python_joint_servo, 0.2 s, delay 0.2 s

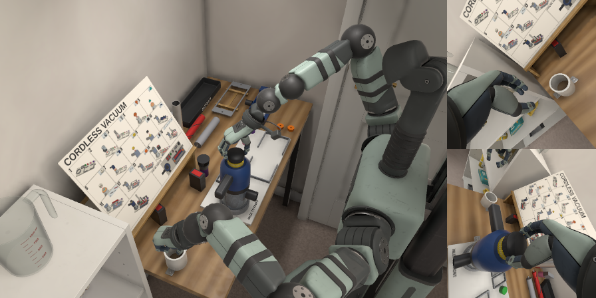R joints 152 12 48 108 27 -17 -23, 474 8 256, -1 -1 -100, 80 61 -1, 45, tips 11 10 104, 20 68 105, 5 67 105, -8 34 49. L joints 147 61 44 108 60 -1 -47, 512 340 201, -1 -1 -100, -100 0 1, 26, tips 13 -20 105, 20 -58 106, 6 -58 105, -9 -34 55. Torso joints 613. Base. Camera 174 751 1092, 29 -64 -71, -91 -41 0
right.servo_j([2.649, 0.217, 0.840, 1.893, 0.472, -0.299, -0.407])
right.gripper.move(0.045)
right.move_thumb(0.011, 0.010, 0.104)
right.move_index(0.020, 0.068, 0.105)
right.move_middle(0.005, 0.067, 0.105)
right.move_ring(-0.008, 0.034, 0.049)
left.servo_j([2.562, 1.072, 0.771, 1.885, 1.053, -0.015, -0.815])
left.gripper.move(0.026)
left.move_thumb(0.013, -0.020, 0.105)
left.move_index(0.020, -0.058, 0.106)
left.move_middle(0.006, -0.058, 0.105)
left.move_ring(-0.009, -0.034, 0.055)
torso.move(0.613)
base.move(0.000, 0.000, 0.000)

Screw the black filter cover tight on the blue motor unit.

right.servo_j([2.703, -0.075, 0.926, 1.800, 0.888, -0.366, 0.330])
right.gripper.move(0.030)
right.move_thumb(0.014, 0.030, 0.102)
right.move_index(0.019, 0.059, 0.105)
right.move_middle(0.005, 0.059, 0.103)
right.move_ring(-0.008, 0.035, 0.048)
left.servo_j([2.558, 1.069, 0.771, 1.881, 1.050, -0.016, -0.815])
